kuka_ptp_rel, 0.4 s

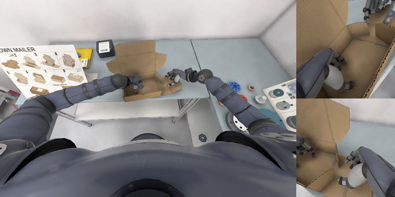R joints 17 46 -33 104 68 -44 28, 498 -145 897, -12 63 -77, 98 18 -1, 27, tips 15 18 124, 15 76 125, 6 43 74, -10 40 66, -21 39 59. L joints 47 37 -76 110 29 -60 58, 474 43 867, -6 -13 -99, -93 37 0, 36, tips 14 -10 125, 15 -79 125, 6 -43 74, -10 -40 66, -21 -39 60. Torso joints 760. Base. Head -2 64. Camera 108 -3 1451, 44 -2 -90, -4 -100 0

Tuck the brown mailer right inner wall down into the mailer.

R: PTP_REL {A1 1.36, A2 -3.80, A3 -2.13, A4 4.85, A5 -15.91, A6 -5.76, A7 11.89}
R: GRIP(27.1)
L: PTP_REL {A1 -0.04, A2 0.08, A3 0.00, A4 0.06, A5 -0.03, A6 0.03, A7 0.01}
L: GRIP(24.7)
L: SET_thumb({thumb_x 0.4, thumb_y -2.3, thumb_z -0.6})
L: SET_index({index_x 0.1, index_y 2.7, index_z 0.2})
